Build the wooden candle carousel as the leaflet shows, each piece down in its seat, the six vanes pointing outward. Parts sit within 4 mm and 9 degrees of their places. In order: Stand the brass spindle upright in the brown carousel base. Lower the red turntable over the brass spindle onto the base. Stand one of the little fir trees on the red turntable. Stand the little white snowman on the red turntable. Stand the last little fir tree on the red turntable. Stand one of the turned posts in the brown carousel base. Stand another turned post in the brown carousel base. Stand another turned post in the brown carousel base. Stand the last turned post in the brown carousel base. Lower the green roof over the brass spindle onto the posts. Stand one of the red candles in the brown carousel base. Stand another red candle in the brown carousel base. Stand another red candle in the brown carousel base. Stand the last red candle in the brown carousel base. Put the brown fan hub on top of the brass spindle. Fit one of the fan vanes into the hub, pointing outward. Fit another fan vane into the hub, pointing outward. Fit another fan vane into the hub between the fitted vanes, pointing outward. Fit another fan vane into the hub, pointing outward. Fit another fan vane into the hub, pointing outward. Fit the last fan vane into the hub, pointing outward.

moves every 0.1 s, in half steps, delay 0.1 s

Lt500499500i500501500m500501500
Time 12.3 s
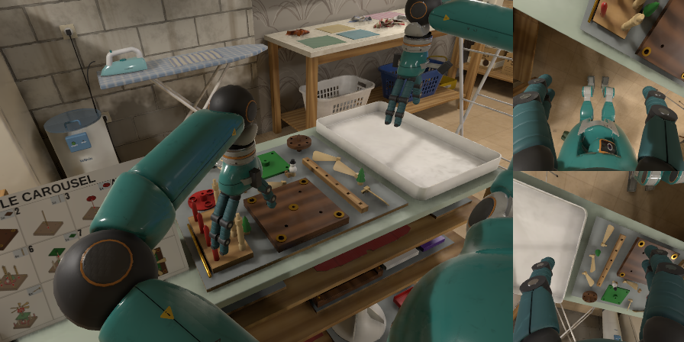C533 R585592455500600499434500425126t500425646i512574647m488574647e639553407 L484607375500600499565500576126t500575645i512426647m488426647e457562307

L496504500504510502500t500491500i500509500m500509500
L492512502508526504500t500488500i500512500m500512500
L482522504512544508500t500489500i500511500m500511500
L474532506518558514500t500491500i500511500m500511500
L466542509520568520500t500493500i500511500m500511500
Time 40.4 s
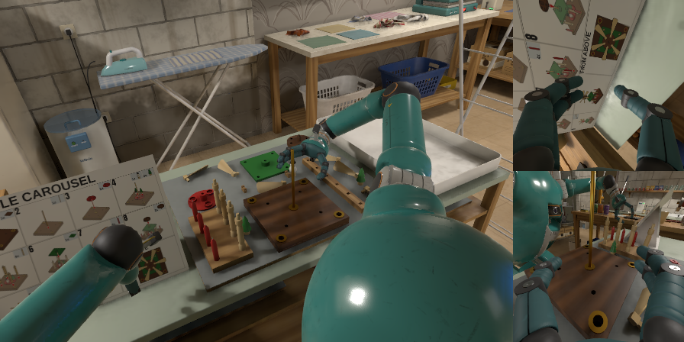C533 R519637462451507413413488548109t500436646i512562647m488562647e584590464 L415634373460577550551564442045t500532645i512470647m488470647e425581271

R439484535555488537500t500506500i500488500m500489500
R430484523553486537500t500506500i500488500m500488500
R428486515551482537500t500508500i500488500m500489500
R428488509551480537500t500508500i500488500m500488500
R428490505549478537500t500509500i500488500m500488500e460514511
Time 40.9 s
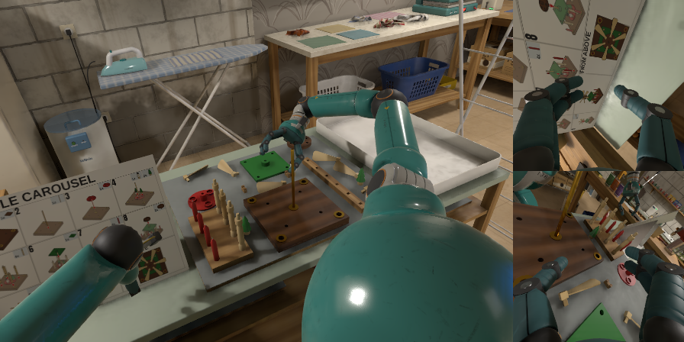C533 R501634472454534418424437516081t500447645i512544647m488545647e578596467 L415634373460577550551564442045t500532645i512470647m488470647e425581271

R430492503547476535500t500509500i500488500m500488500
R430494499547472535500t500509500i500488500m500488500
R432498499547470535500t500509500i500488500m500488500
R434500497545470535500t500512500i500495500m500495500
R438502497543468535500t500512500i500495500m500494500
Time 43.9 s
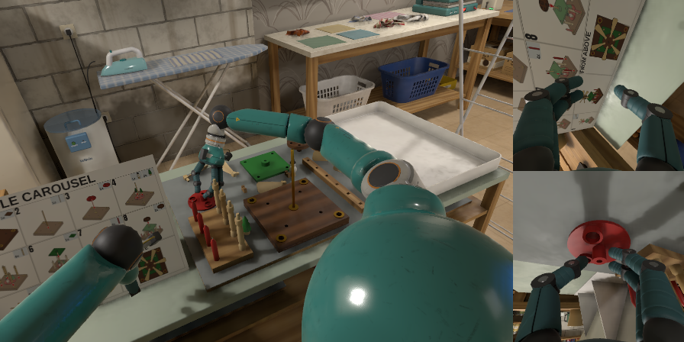C533 R444655464469587461578500438029t500476645i512522646m488523647e534611466 L415634373460577550551564442045t500532645i512470647m488470647e425582271

hold
hold
Rt500504500i500497500m500496500
Rt500505500i500496500m500495500
Rt500505500m500495500
Rt500505500i500496500m500495500
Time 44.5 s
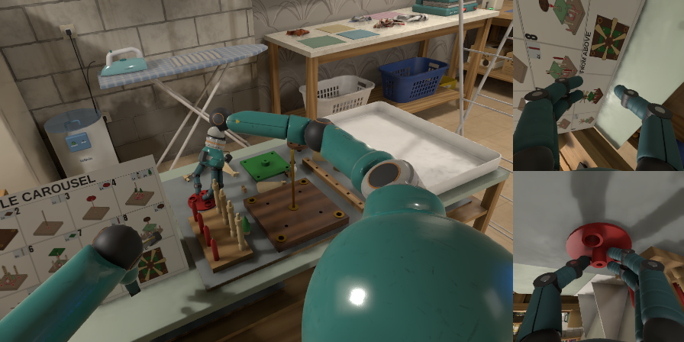C533 R444656463469587461578500438023t500480645i512520646m488519647e534612466 L415634373460577550551564442045t500532645i512470647m488470647e425582271

Rt500505500i500496500m500495500
Rt500505500i500496500m500495500
Rt500500499i500496500m500499500
Rt500499499i500496500m500500499
Ri500496500
Ri500495500
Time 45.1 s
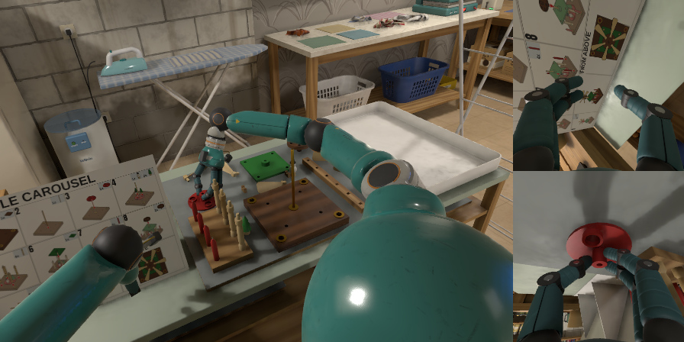C533 R444656463469587461578500438016t500482645i512514646m488517647e534612466 L415634373460577550551564442045t500532645i512470647m488470647e425582271

Rt500503499i500498499m500496499
R498502500t500507498i500496498m500493498
Rt500510497i500494497m500491498
Rt500506498i500496498m500495498
hold
Rm500495498
hold
R500496500
R500478502500500498500
R504456506500500496500
R518436514504502486500
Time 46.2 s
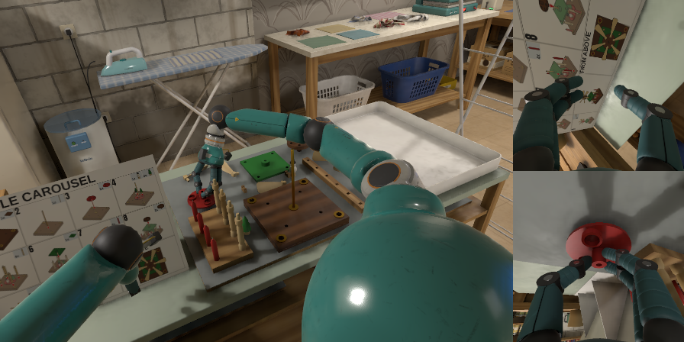C533 R444653464470587461578499438014t500484645i512513646m488515646e533611466 L415634373460577550551564442045t500532645i512470647m488470647e425582271

R534426521506502474500
R552416521505504468500
R566410513505504468500t500507498m500493498
R576410503506502472500t500508497i500495499m500492498
R582414493506502478500e538436505 Le500500498
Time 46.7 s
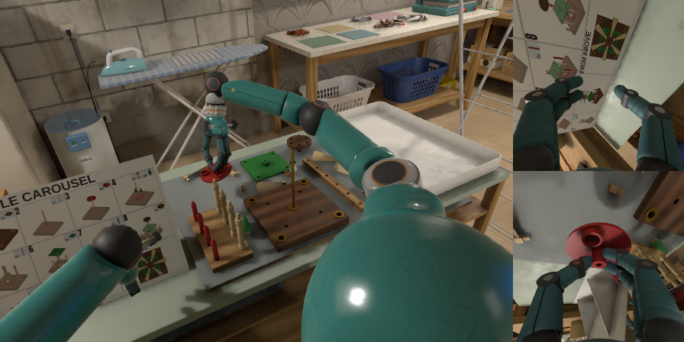C533 R457631469490594466574484435013t500484645i512513646m488515646e530598465 L414634373460577550551564442045t500532645i512470647m488470647e425582271

R586418485504502482500t500508497e558430505
R588420477504502488500t500509497m500492497e570434503
R589426469502502494500e578452503
R591430465500502498500e580470503
R591432461500502504500e586476499
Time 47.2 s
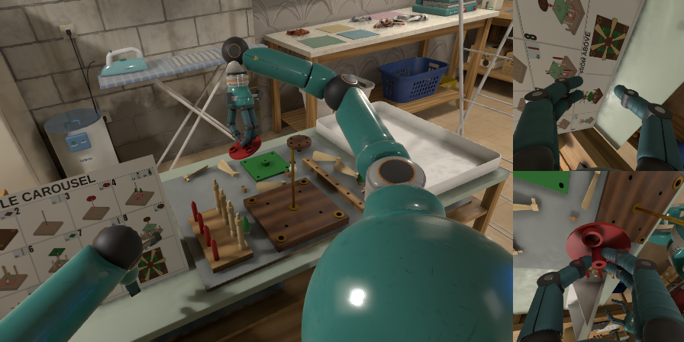C533 R481609463500596471570479432013t500484645i512513646m488515646e547582466 L415634373460577550551564442045t500532645i512470647m488470647e425582271

R591434455500504510500
R593442446498504516500
R591452441496502522500
R581476439496502530500
R567498441495504536500
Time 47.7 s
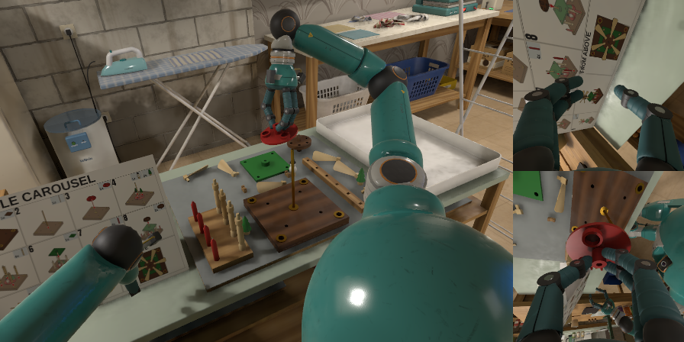C533 R505594450485594470570489430013t500484645i512513646m488515646e574578464 L415634373460577550551564442045t500532645i512470647m488470647e425582271

R539518457494504528500
R514528476496500514500
R500522490t500507497i500496498
R498508498500500502500t500506498i500497499m500493498
Rm500494498
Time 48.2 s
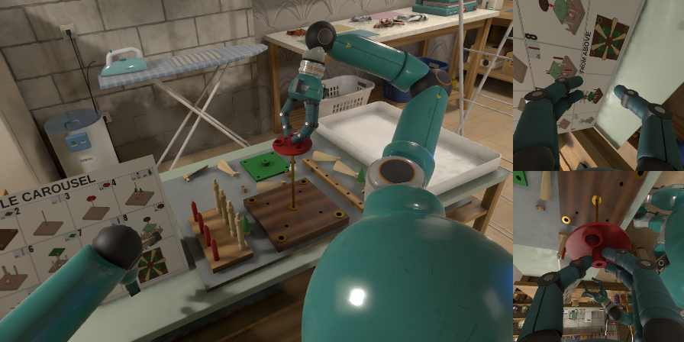C533 R512598442469590468570499429013t500484645i512513646m488515646e598579455 L414634373460577550551564442045t500532645i512470647m488470647e425582271

Rt500506498
R500502500
R500508500498500500500
R500514500496498502500
R500514500
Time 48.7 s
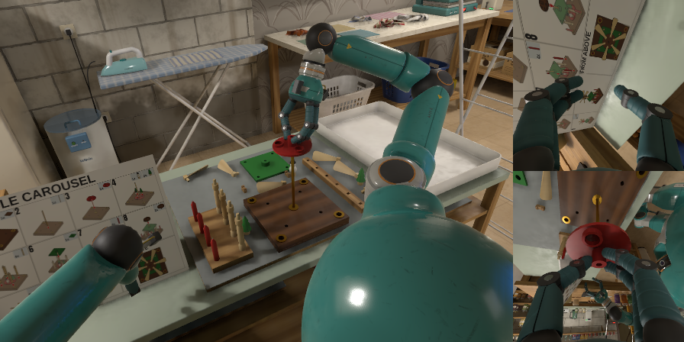C533 R512600442468589468570499429013t500484645i512513646m488515647e598579454 L414634373460577550551564442045t500532645i512470647m488470647e425582271

R500512502
R500510502
R500508500
hold
R500502500
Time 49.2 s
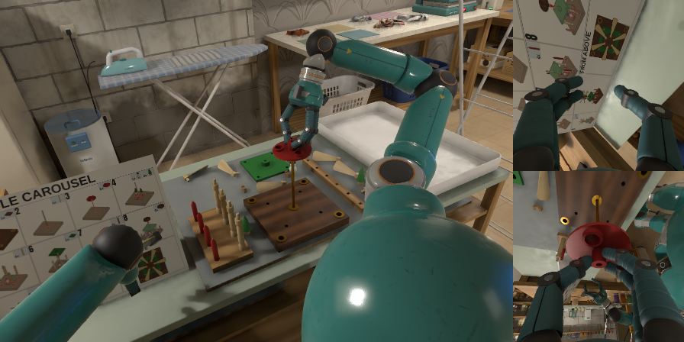C533 R512603442468589467571499429013t500484645i512513646m488515647e600579453 L415634373460577550551564442045t500532645i512470647m488470647e425582271

hold
hold
R500520500
R502542500
R502552500
R500554498
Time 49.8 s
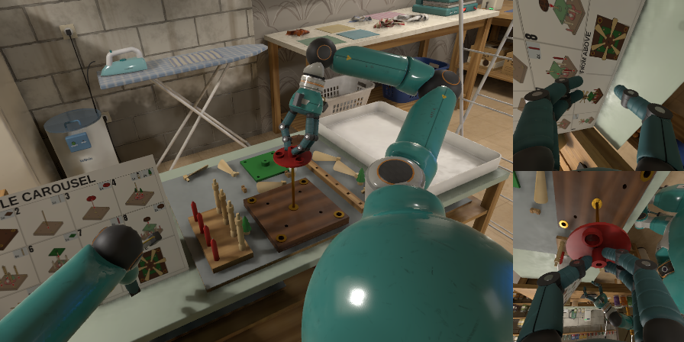C533 R512609442468589467571499429013t500484645i512513646m488515647e602579452 L415634373460577550551564442045t500532645i512470647m488470647e425582271

R500556500
R500556500i500498500m500493498
R500556500
R500554500
R500554500e504504500
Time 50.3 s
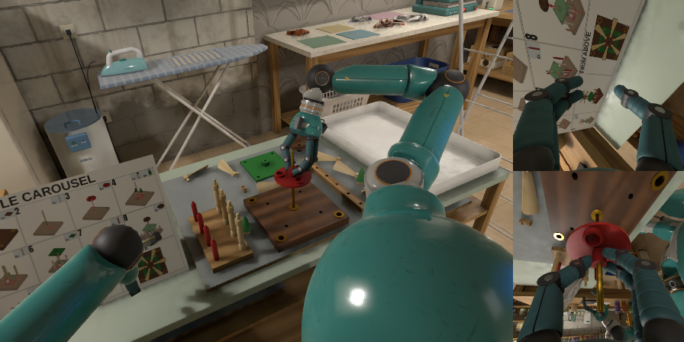C533 R512624442468588466571499429014t500484645i512513647m488515647e605578450 L415634373460577550551564442045t500532645i512470647m488470647e425582271

R500554500e502506502
R500556500
R502556500
R500552500500500500500
R500550500
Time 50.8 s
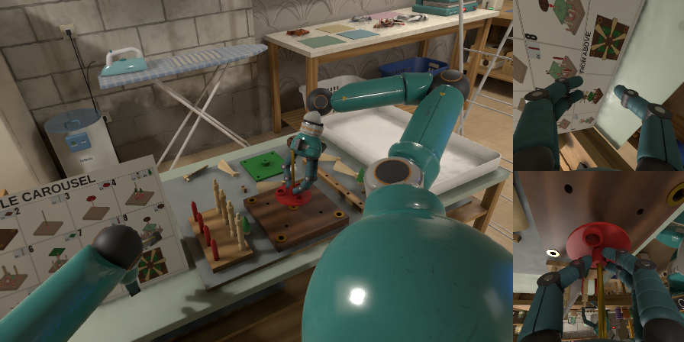C533 R513639442468588466571499429014t500484645i512513647m488515647e605579450 L415634373460577550551564442045t500532645i512470647m488470647e425581271

R500538500
R500526500
R500520500
R500516500
R500510500
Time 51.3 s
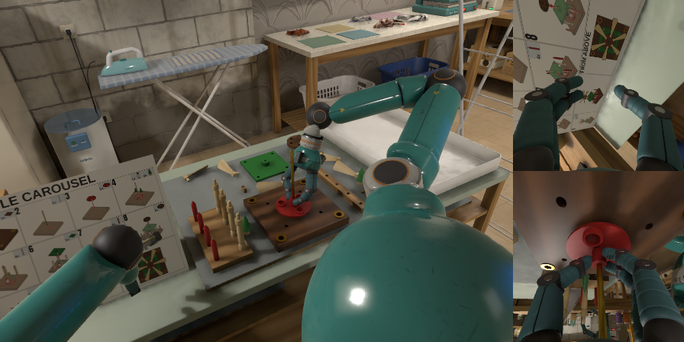C533 R513648442468588466571499429014t500484645i512513647m488515647e604578451 L415634373460577550551564442045t500532645i512470647m488470647e425581271

hold
hold
Rt500503499i500499500m500496499
Rt500501500i500500501m500500501
Rt500498500i500502500m500502500
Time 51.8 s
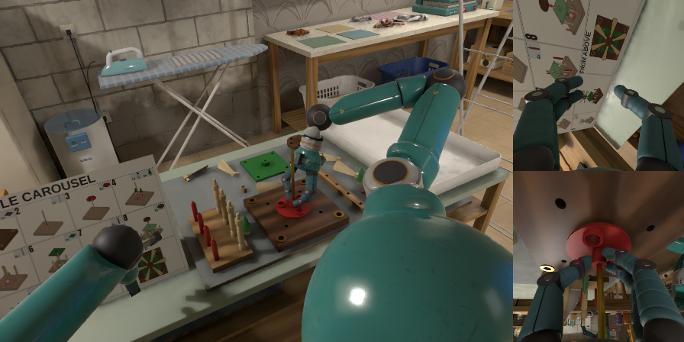C533 R513649442468588466571499429014t500484645i512513647m488515647e603578451 L415634373460577550551564442045t500532645i512470647m488470647e425581271

Rt500497500i500503500m500503500
Rt500496500i500505500m500504499
Rt500494500i500510500m500506500
Rt500496500i500511500
Ri500510500m500503500
Rt500499500i500507500
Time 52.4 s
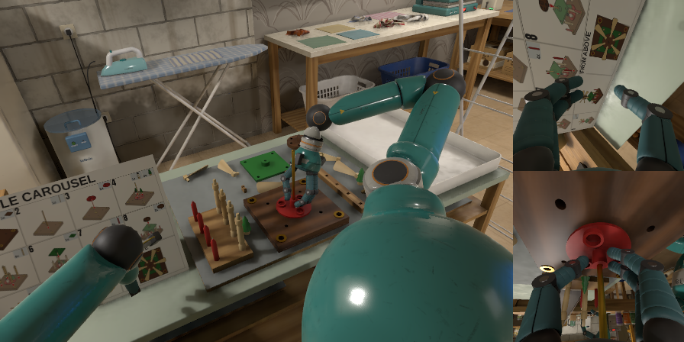C533 R513649442468588466571499429027t500477645i512520646m488522647e603578451 L415634373460577550551564442045t500532645i512470647m488470647e425581271

hold
hold
Ri500501500
Ri500499500
hold
Ri500498501
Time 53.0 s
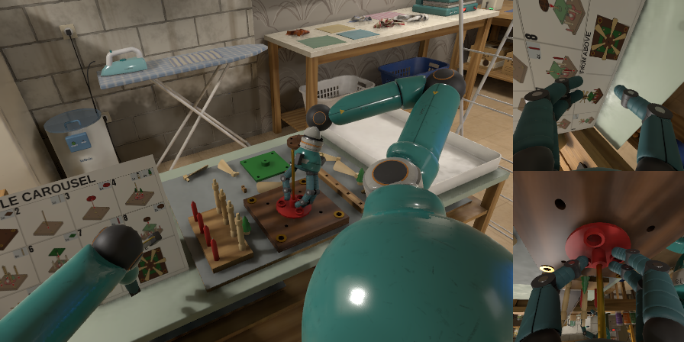C533 R513649442468588466571499429031t500476645i512527646m488523647e603578451 L415634373460577550551564442045t500532645i512470647m488470647e425581271

R502488502i500497501 L498496488498496496500
R506470506 L493486468494492490500
R510452510500498500500i500497500e516504490 L489474444488486484500
R516444514500496498500e514506490 L485464420484480480500
R520438528500494496500e506504496 L482458402484480480500
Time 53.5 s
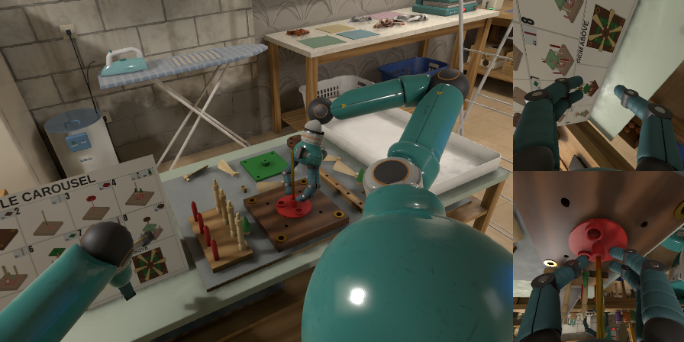C533 R514645442468588466571499429030t500476645i512524647m488523647e605578449 L414632368462580546556559442045t500532645i512470647m488470647e426579266

R521434548500492494500e496502504 L482456392484478480500
R509436566500492494500e478502518 L480454392482478482500
R491442578 L480454392480478482500
R479450580498502502500 L480454394482476482500
R479458576500508504500 L482460402482476482500
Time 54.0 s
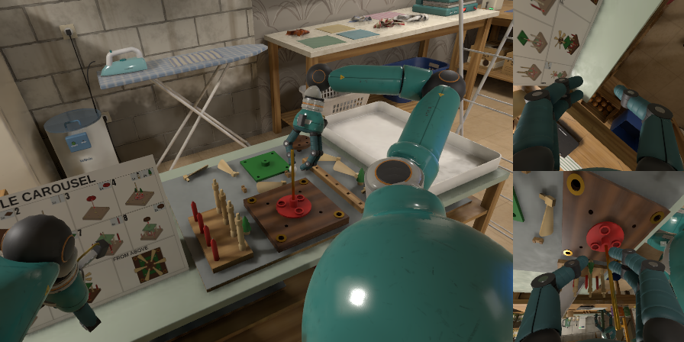C533 R516626457473590465575496434029t500476645i512523647m488523647e602579452 L410619337472593524578537449045t500532645i512470647m488470647e435575250

R487468562500508506500 L485466420482480486500
R493478544500506504500 L489476444484484490500
R498486528502504502500 L493486468488488494500
R500494512
L498500498
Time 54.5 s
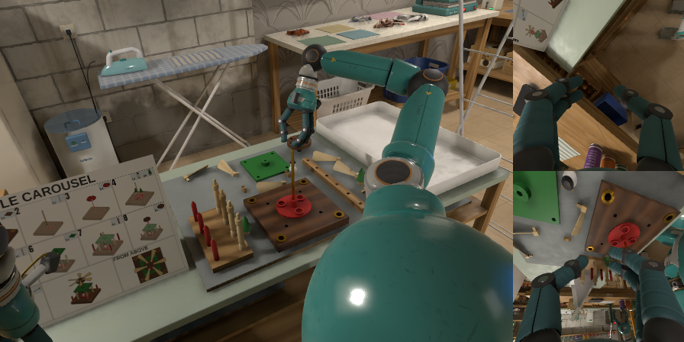C533 R513618472468588466571498430029t500476645i512523647m488523647e596579456 L407611318481598507589521460045t500532645i512470647m488470647e438574245

hold
hold
B500499496
B499497485
L502500500 B497493470
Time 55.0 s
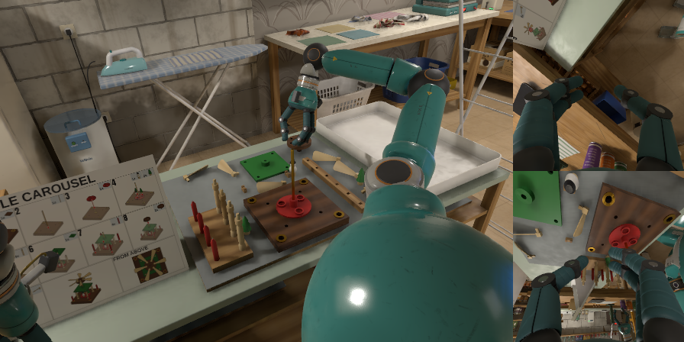C533 R514618473468589467570499429029t500476645i512523647m488523647e597579456 L407611319481598507589520459045t500532645i512470647m488470647e438574245

B495489455
B493487443
B492485435
B492484431
B493485431
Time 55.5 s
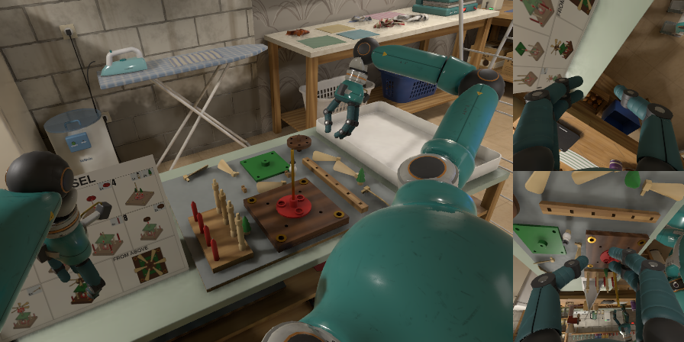C533 R551618481462589474555499416029t500476645i512523647m488523647e625579449 L415611351483598510579520442045t500532645i512470647m488470647e431574270

B493486435
B494488444
B495490455
B497493469
B499496485
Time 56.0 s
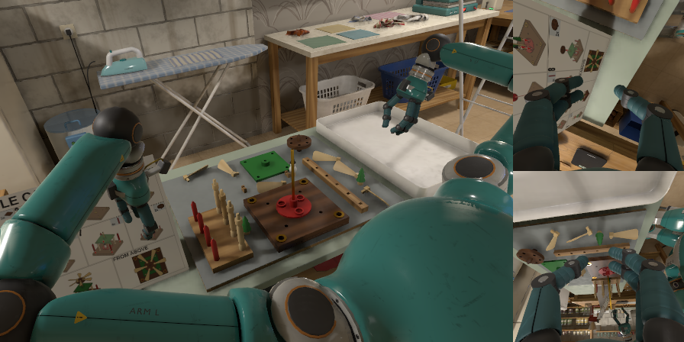C533 R590618481457588483536499407029t500476645i512523647m488523647e657579433 L430611384485598513565520427045t500532645i512470647m488470647e428574303

L498502500500500498500
hold
L498500500
hold
hold
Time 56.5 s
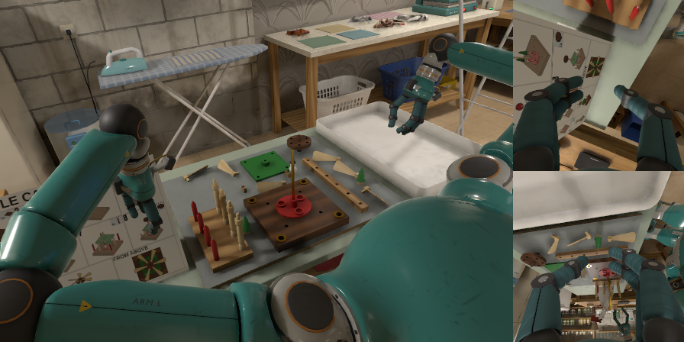C533 R592618481457589483535499406029t500476645i512523647m488523647e661579431 L431611386486598514564519426045t500532645i512470647m488470647e428574307

hold
hold
R492506498504488498500t500501500i500498500m500499500
R480514496510472494500t500505499i500495499m500495499
R464526493514458492500t500502500i500498500m500497500
R452534489514450490500t500506498i500495498m500495498
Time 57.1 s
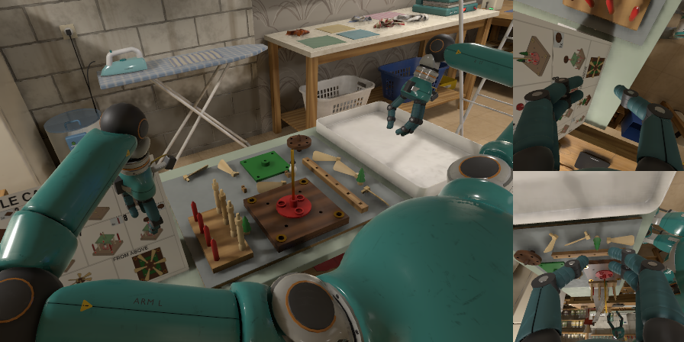C533 R591619481459589482540501409028t500477645i512522647m488522647e659579433 L431611386486598514564520426045t500532645i512470647m488470647e428574307

R438544485514440488500t500500501i500501500m500501500
R426552483514432488500i500501500m500501500
R426556483512430490500t500498501
R434556485508432490500
R450550487504438492500
